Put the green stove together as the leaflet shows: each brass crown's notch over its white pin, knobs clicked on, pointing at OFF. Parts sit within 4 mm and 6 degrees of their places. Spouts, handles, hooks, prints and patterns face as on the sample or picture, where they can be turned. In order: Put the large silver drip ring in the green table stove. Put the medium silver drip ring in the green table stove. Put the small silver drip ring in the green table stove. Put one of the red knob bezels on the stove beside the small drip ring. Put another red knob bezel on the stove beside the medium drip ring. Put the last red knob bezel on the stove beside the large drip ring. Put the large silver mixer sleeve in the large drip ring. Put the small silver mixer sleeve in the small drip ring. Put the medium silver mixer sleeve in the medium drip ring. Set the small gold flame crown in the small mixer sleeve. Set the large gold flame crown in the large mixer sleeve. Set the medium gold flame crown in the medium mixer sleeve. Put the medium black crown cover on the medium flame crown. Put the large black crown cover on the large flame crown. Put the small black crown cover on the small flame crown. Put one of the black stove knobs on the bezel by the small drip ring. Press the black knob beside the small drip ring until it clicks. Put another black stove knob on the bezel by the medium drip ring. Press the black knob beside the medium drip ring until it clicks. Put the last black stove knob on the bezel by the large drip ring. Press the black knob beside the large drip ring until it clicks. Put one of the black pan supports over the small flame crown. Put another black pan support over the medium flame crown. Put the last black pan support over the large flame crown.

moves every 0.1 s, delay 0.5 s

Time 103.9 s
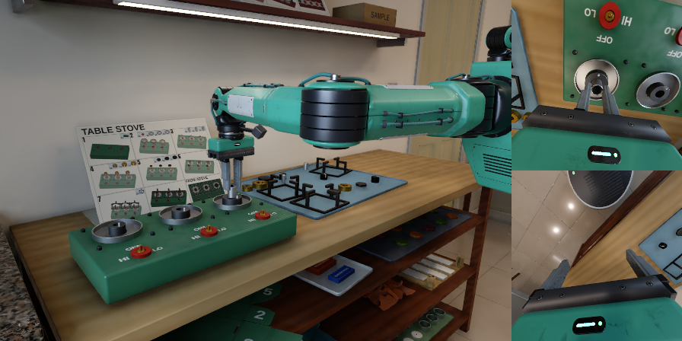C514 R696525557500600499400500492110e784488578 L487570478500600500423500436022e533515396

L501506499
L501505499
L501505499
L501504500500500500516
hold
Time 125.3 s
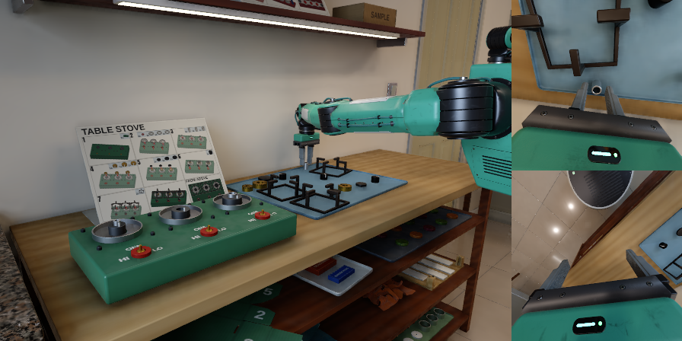C514 R696525557500600499400500492110e784488578 L556590632501600500422501437028e565530538

L496484491
L488477477e469492481
L481477464e455491466
L475479454
L474485450
L473488448
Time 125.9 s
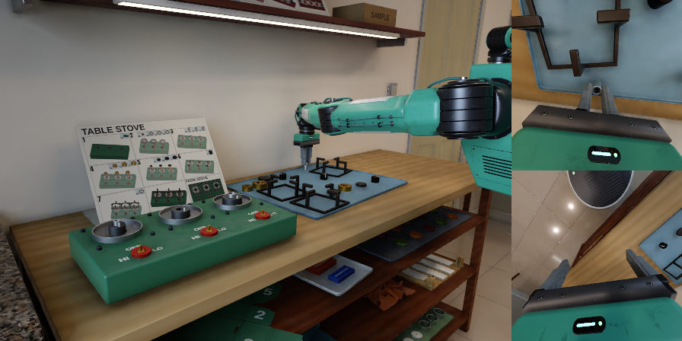C514 R696526557500600499400500492110e784488578 L557589632501600500422501437018e564530538

L474491448
L473492447
L473493447
L473493448e475496452
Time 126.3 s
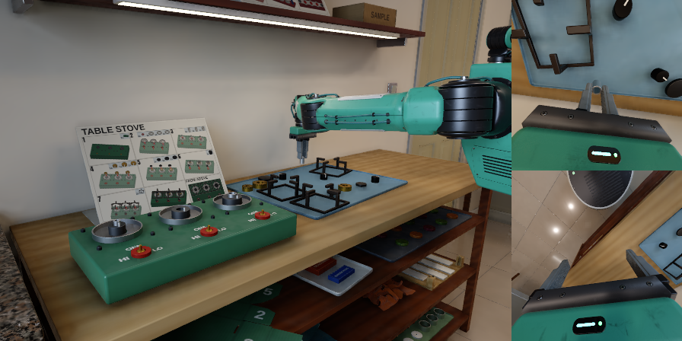C514 R696525557500600499400500492110e784488578 L550580620500600501422501437018e547527525

L472493447
L473492448
L473492449
L473493448
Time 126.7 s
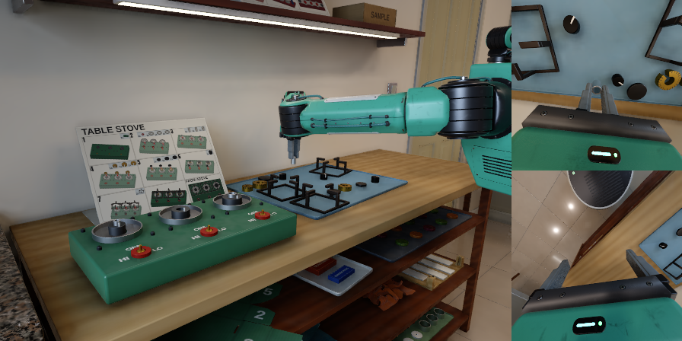C514 R696525557500600499400500492110e784488578 L538576599501600501422501437018e530527505

L473493449
L474493449
L474492449e496493453
L474492449500500499500e498491454
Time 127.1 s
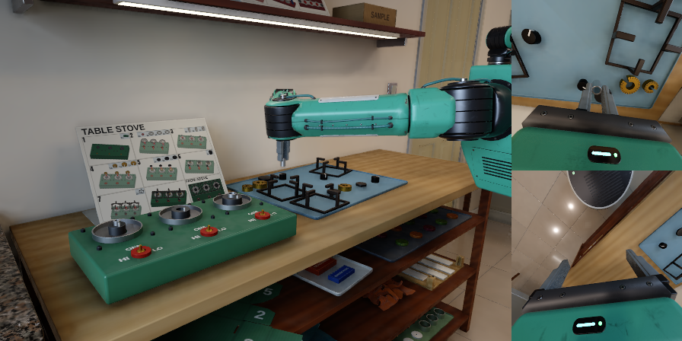C514 R696525557500600499400500492110e784489578 L526573578501600501422501437018e521526483

L474492450
L474494449
L474493449
L474492449
